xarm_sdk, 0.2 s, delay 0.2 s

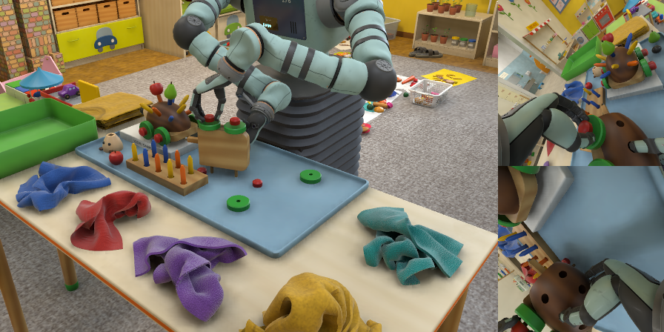R 470 135 80, 97 15 21, 20 4 -98, 34, tips 14 6 104, 14 68 105, 5 38 53. L 527 119 156, 1 0 -100, -64 77 -1, 18, tips 13 -23 104, 20 -53 105, 5 -55 105. Base. Camera 1280 909 609, -66 -58 -47, -66 75 -1
right.set_servo_cartesian([470.3, 134.7, 80.5, -78.0, 0.5, -81.2])
right.set_gripper_position(360)
right.move_thumb(13.9, 6.1, 104.2)
right.move_index(13.6, 67.9, 104.9)
right.move_middle(5.2, 37.7, 52.9)
left.set_servo_cartesian([526.8, 119.1, 155.7, -179.5, 0.3, -140.1])
left.set_gripper_position(188)
left.move_thumb(12.9, -23.3, 104.2)
left.move_index(19.8, -52.8, 105.1)
left.move_middle(5.1, -54.8, 105.0)
base.move(0.0, 0.0, 0.0)

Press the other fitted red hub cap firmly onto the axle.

right.set_servo_cartesian([470.5, 134.8, 80.8, -77.9, 0.4, -81.1])
right.set_gripper_position(201)
right.move_thumb(15.0, 33.0, 99.2)
right.move_index(15.0, 46.8, 101.9)
left.set_servo_cartesian([527.8, 118.8, 159.0, -179.5, 0.3, -140.1])
left.set_gripper_position(30)
left.move_thumb(13.0, -30.7, 102.1)
left.move_index(19.2, -48.3, 103.4)
left.move_middle(5.1, -51.0, 103.3)
base.move(0.0, 0.2, 0.0)
